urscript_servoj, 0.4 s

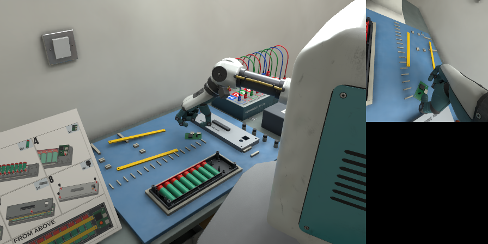R joints 3 50 97 65 -63 -26, 446 -432 53, 0 -1 -100, 88 47 0, 23, tips 16 20 107, 16 73 108, 7 43 75, -10 40 67, -21 39 60. Torso joints 430. Base. Camera 17 325 595, 45 -73 -51, -85 -52 -1
servoj([0.0468, 0.8653, 1.6879, 1.1272, -1.1000, -0.4498])
rq_move(194)
set_thumb([0.016, 0.020, 0.107])
set_index([0.016, 0.073, 0.108])
set_middle([0.007, 0.043, 0.075])
set_ring([-0.010, 0.040, 0.067])
set_little([-0.021, 0.039, 0.060])
set_torso([0.430])
set_base([0.000, 0.000, 0.0000])

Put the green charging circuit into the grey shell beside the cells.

servoj([0.0308, 0.8818, 1.6883, 1.1402, -1.0750, -0.4397])
set_little([-0.022, 0.039, 0.059])
set_base([0.000, 0.000, -0.0001])
